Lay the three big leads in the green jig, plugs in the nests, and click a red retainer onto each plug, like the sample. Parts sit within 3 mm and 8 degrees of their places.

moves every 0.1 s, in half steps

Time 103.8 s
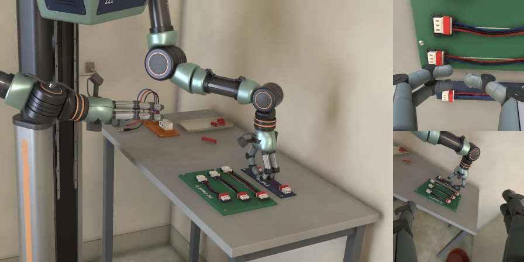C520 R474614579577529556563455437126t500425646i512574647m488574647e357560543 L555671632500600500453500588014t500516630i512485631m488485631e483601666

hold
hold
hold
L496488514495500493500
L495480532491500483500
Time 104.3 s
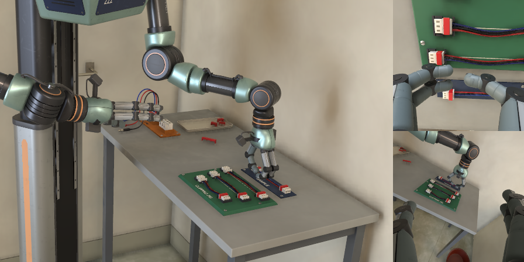C520 R473614578577529556563455436126t500425646i512574647m488574647e357560542 L554669633504600498453504588014t500516630i512485631m488485631e482602667

L489480559486500471500
L483484582484500463500
L477488604491500463500
L478490619498500467500
L478492626505500475500
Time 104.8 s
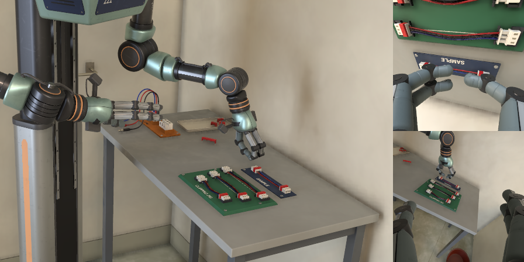C520 R473614578577529556563455437126t500425646i512574647m488574647e357560542 L550665658533594491457523587014t500516630i512485631m488485631e461602693

L479496629511500485500
L482498623516498493500
L482498628517498498500
L481498625518498501500
L482500628520498502500
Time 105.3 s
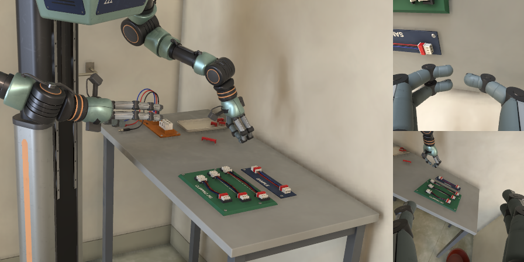C520 R473614578577529556563455437126t500425646i512574647m488574647e357560542 L545665688537593503457515589014t500516630i512485631m488485631e459588726

L482502628517496510500
L484502624513498517500
L484502624510498519500
L485502627506498522500
L484504624500500523500
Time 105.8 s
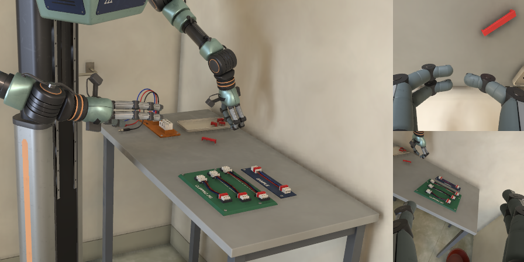C520 R473614578577529556563455437126t500425646i512574647m488574647e357560542 L540666725522597513455498589014t500516630i512485631m488485631e473563751

L483504626496500523500
L484504616492500521500
L485502611491500520500
L486504605488500516500
L488506601488500514500
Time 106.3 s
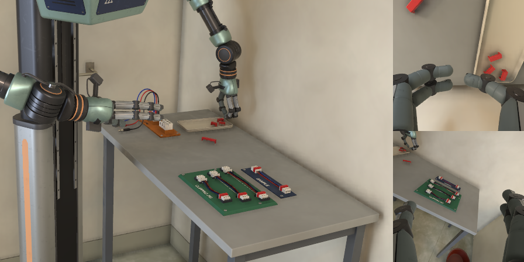C520 R473614578577529556563455437126t500425646i512574647m488574647e357560542 L536668756505600505456497590014t500516630i512485631m488485631e488544757

L487508603489502512500
L483512598495502504500
L483518594503502499500
L487524575502502501500
L493526544495500504500
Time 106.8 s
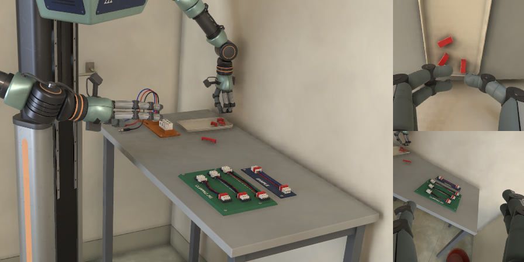C520 R473614579577529556563455437126t500425646i512574647m488574647e357560542 L532673779501600501457499590014t500516630i512485631m488485631e484554754

L496518519496500502500
hold
hold
hold
L498496499500500500500
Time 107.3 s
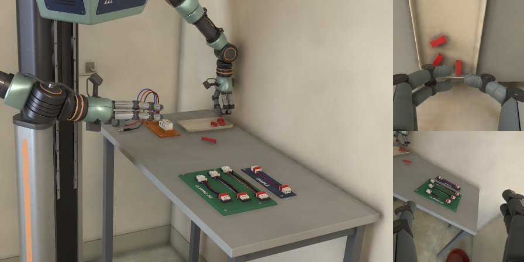C520 R473614578577529556563455437126t500425646i512574647m488574647e357560542 L532674780500600500457500590014t500516630i512485631m488485631e484559752

L498500499
L500512500
L501524498
L499526497
L499520497
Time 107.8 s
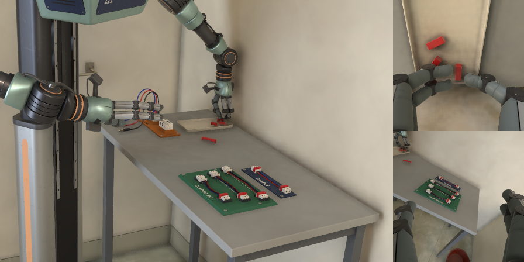C520 R473614579577529556563455437126t500425646i512574647m488574647e357560542 L532679780500600500457500590014t500516630i512485631m488485631e484565749

L498512499
L499506497
L498502499
hold
hold
Lt500494500i500506500m500506500
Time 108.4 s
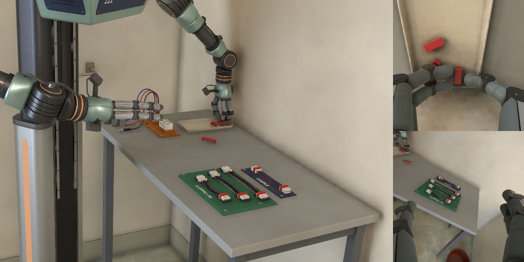C520 R473614579577529556563455437126t500425646i512574647m488574647e357560542 L532681780500600500457500590014t500516630i512485631m488485631e485567747

hold
hold
Lt500496500i500506499m500506499
Lt500501499i500501499m500501499
Lt500498498i500503498m500503498
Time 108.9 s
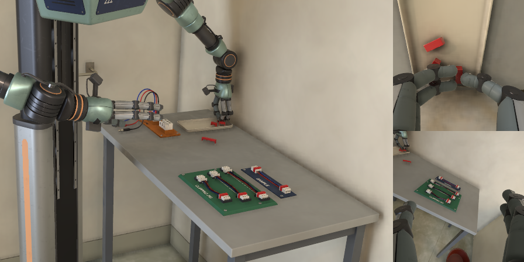C520 R473614578577529556563455437126t500425646i512574647m488574647e357560542 L532680780500600500457500590004t500512630i512490631m488491631e485567747

Lt500498497
Lt500496498i500503499m500503499
hold
hold
L500488500t500495497i500504498m500504498
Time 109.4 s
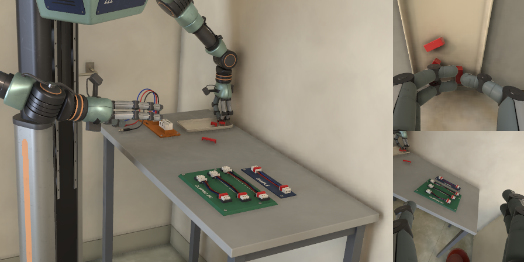C520 R473614578577529556563455437126t500425646i512574647m488574647e357560542 L532680780500600500457500590003t500512629i512491631m488491631e485567747

L500474500501500498500t500494497m500505498
L500464493510500494500
L498462480518500489500t500493496i500505498
L497470466519500488500t500492495i500506497m500506497
L498480460520500486500
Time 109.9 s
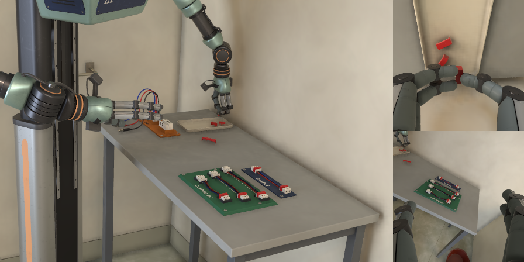C520 R473614579577529556563455437126t500425646i512574647m488574647e357560542 L532673777506599510457493590003t500511630i512491631m488491631e482552755

L499486458520498486500t500491494i500507496m500507496
L500488452518498485500
L501488443515500486500
L500488436513500485500t500490493i500508496m500508496
L500486431512498484500
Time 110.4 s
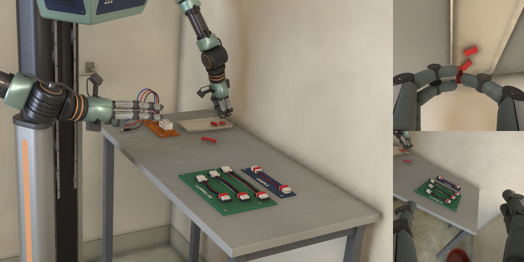C520 R473614579577529556563455437126t500425646i512574647m488574647e357560542 L532670762520594526455485588003t500511630i512491631m488491631e481546757

L501486410507498483500
L503486391501500487500
L504488380494500490500
L504490377491500492500
L501494378488502493500
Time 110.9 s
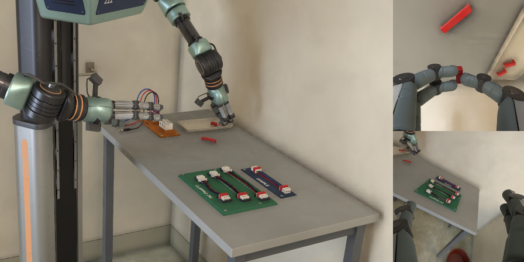C520 R473614578577529556563455437126t500425646i512574647m488574647e357560542 L533667736529592525453491588003t500511630i512491631m488491631e471556754

L502494376487502495500
L503496379485502494500
L503498379482502494500
L502500381482502494500
L503502379481502496500
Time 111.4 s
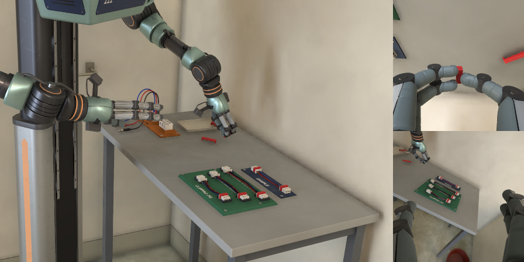C520 R473614578577529556563455437126t500425646i512574647m488574647e357560542 L533666700535593510455507589003t500511630i512491631m488491631e455577738

L504504377481502501500
L504506380482502508500
L504510385485500519500
L506514393487500531500
L507516412494500538500
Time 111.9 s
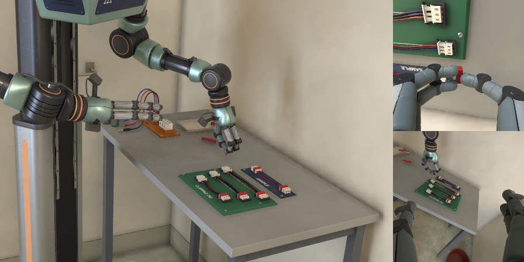C520 R473614578577529556563455437126t500425646i512574647m488574647e357560542 L534669670520598497453512588003t500511630i512491631m488491631e452596710

L507518435501500538500
L504520461504500530500
L501524478504500521500
L500518493
L498506499
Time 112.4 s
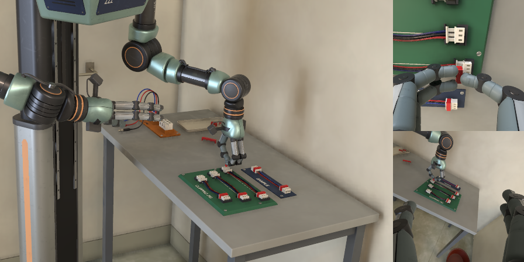C520 R473614578577529556563455437126t500425646i512574647m488574647e357560542 L535674662500600500452500588003t500511630i512491631m488491631e464602695

hold
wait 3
L502500501
hold
L502500501
L501500503
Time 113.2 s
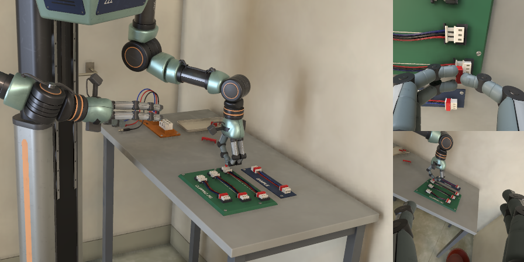C520 R473614578577529556563455437126t500425646i512574647m488574647e357560542 L535674662500600500452500588003t500511630i512491631m488491631e464602695

hold
hold
L497500501t500489492
L496504500
L494508499
L496510500
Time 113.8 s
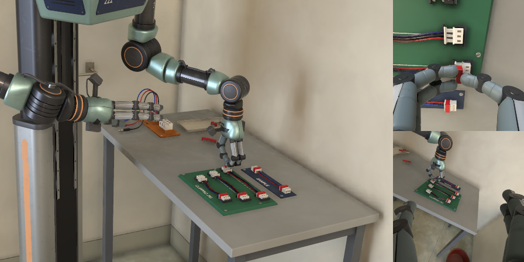C520 R473614578577529556563455437126t500425646i512574647m488574647e357560542 L534675662500600500452500588003t500511630i512491631m488491631e463602695

L499510502
L501512503
L500512500
L500508500
L500502500499500502500
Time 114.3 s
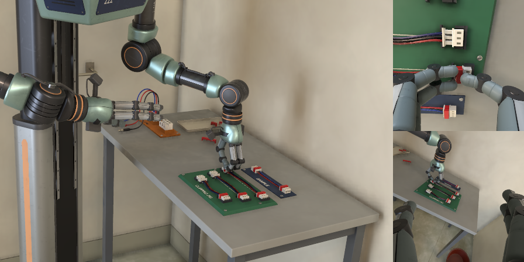C520 R473614578577529556563455437126t500425646i512574647m488574647e357560542 L534678662500600500452500588003t500511630i512491631m488491631e463602694

hold
hold
L499504502
L499508502t500485488i500511494m500512493
L499510502t500482485i500514492m500514491
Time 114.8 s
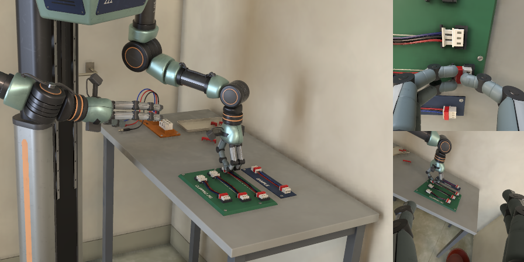C520 R473614578577529556563455437126t500425646i512574647m488574647e357560542 L534679662500600500452500588003t500511630i512491631m488491631e464602694

L499514502t500481485m500515491
hold
Lt500482486
hold
hold
L499504502
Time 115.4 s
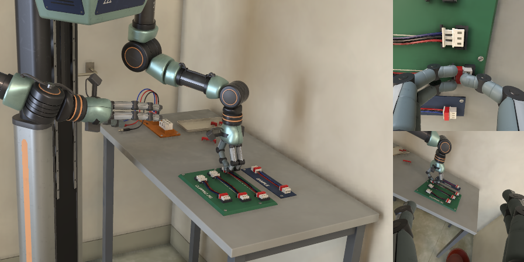C520 R473614578577529556563455437126t500425646i512574647m488574647e357560543 L534679662500600500452500588003t500511629i512491631m488491631e464602694

L499498502t500486490i500512494m500512493
L499498502t500495497i500504498m500504498
L499498502t500501500i500499500m500499500
Lt500502500i500498500m500498500
L499498502t500504500i500496500m500496500
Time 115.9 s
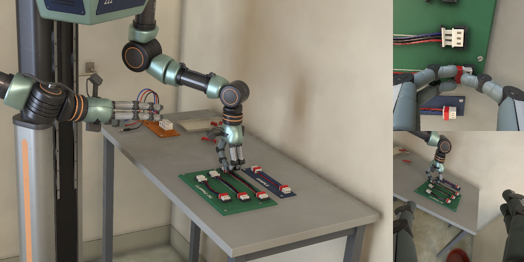C520 R473614578577529556563455437126t500425646i512574647m488574647e357560542 L534679662500600500452500588005t500512629i512490631m488490631e464602694

Lt500505500i500494500m500494500
hold
hold
Li500499499
hold
L499498502m500500499
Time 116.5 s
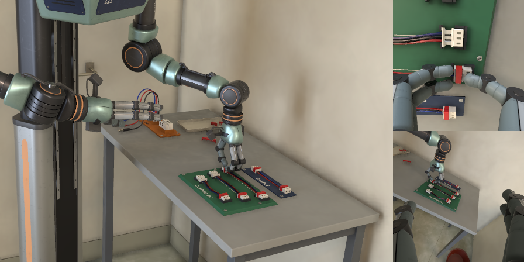C520 R473614578577529556563455437126t500425646i512574647m488574647e357560542 L534679662500600500452500588014t500517629i512485631m488485631e464602694

L499488502
L500478504501498498500
L498470515498492487500
L496468530493484475500
L495472557492468465500
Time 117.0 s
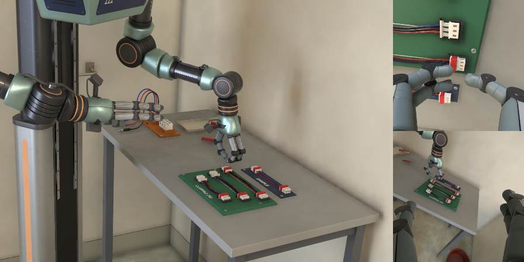C520 R473614578577529556563455437126t500425646i512574647m488574647e357560542 L534672666512599498445508583014t500517629i512485630m488485630e459600700

L494478579491450460500
L493484600490436464500
L496488615491428472500
L499490622494424483500
L500492625493422492500
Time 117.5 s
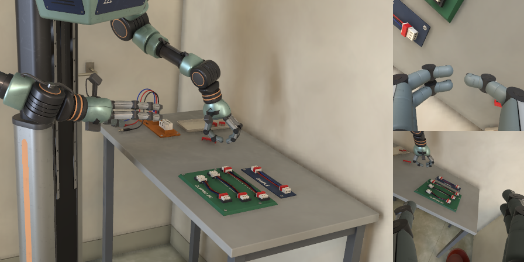C520 R473614578577529556563455437126t500425646i512574647m488574647e357560542 L533668695535593507412530537014t500517629i512485630m488485630e451585728

L502494626494424494500
L500496629492422493500
L499498626491424492500
L499500626491424492500
L501500627490422490500
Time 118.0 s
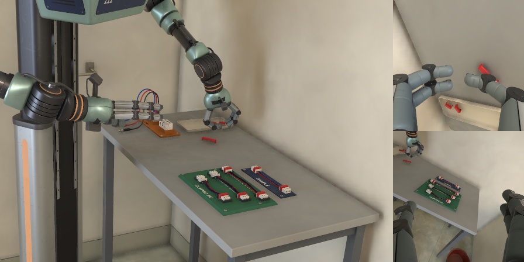C520 R473614578577529556563455437126t500425646i512574647m488574647e357560542 L533668729530593523411536470014t500517629i512485630m488485630e465564750

L500502629489420487500
L499504622486420488500
L500506616482422492500
L499506594478436499500
L499504573476448505500
